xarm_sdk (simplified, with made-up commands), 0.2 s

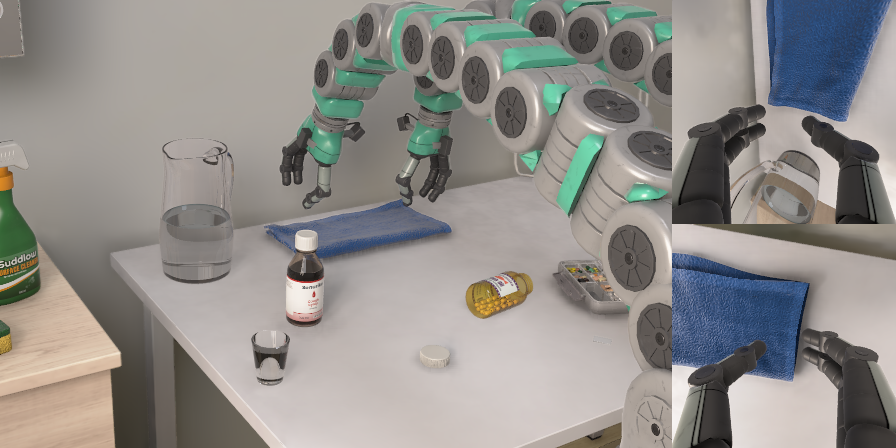R 854 -264 58, 14 0 -99, 1 -100 0, 39, tips 0 -28 145, 12 27 147, -12 28 147. L 902 -15 109, 42 0 -91, -90 16 -42, 40, tips 0 29 146, 12 -28 146, -12 -28 146. Camera -219 951 656, 67 -63 -38, -67 -74 4
right.set_servo_cartesian([854.2, -263.9, 57.7, 179.8, -8.3, 0.9])
right.set_gripper_position(261)
right.move_thumb(0.0, -28.4, 145.1)
right.move_index(11.5, 27.2, 146.6)
right.move_middle(-11.5, 27.6, 146.5)
left.set_servo_cartesian([901.8, -15.0, 109.1, -155.3, 3.7, -98.2])
left.set_gripper_position(268)
left.move_thumb(0.0, 28.7, 145.7)
left.move_index(11.5, -28.1, 146.2)
left.move_middle(-11.5, -28.2, 146.2)

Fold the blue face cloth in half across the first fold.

right.set_servo_cartesian([858.2, -264.7, 51.7, 181.0, -6.1, -9.1])
right.set_gripper_position(263)
right.move_thumb(0.0, -28.5, 145.2)
right.move_index(11.5, 27.6, 146.7)
right.move_middle(-11.5, 27.4, 146.6)
left.set_servo_cartesian([898.6, -15.2, 116.0, -155.4, 3.7, -98.2])
left.move_thumb(0.0, 28.9, 145.3)
left.move_index(11.5, -28.0, 146.3)
left.move_middle(-11.5, -28.1, 146.2)
